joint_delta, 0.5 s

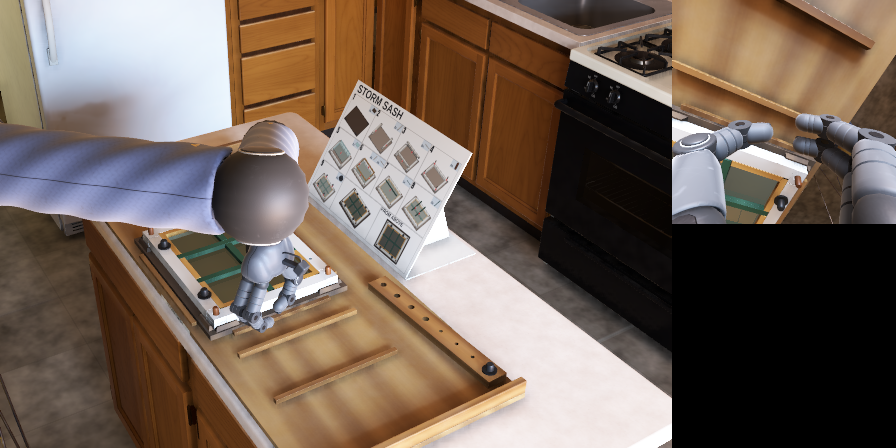R joints 102 58 -120 121 -70 -5 -46, 606 -354 75, 0 0 -100, -95 -30 0, 24, tips 0 -25 159, 15 22 160, -15 22 160. Torso joints 845. Base. Camera -61 -1521 1150, 48 69 -54, 82 -57 1

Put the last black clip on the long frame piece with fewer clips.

R504525489362510539345501t500500500i500500500m500500500 T503 B500500500
